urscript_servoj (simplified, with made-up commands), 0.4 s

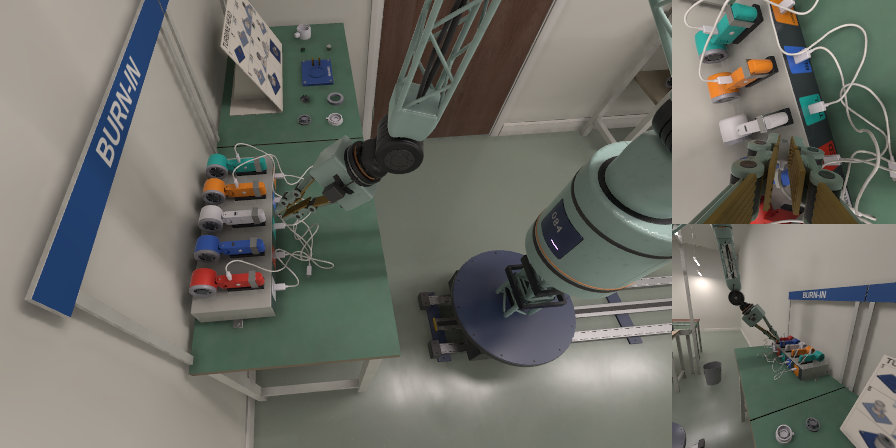R joints 2 41 129 10 -35 -75, 845 -57 179, 68 -12 -72, -63 41 -66, 11. Torso joints 193. Base. Camera 762 433 892, -4 -52 -85, -100 8 -1
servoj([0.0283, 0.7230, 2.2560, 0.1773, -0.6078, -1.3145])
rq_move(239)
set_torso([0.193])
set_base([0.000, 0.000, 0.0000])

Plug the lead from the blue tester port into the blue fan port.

servoj([-0.0033, 0.7265, 2.0939, 0.2043, -0.3979, -0.6764])
rq_move(255)
set_base([0.000, 0.000, 0.0004])
